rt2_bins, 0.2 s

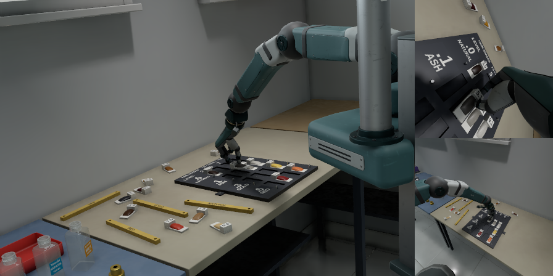R 768 115 47, 1 -35 -94, 77 60 -22, 6, tips 15 33 124, 15 62 125, 6 45 65. Base. Camera -740 707 582, 92 -30 -26, -34 -93 -11

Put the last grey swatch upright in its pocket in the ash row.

0 129 128 121 127 119 133 255 128 128 128 128 128 128 128 128 128 128 128 128
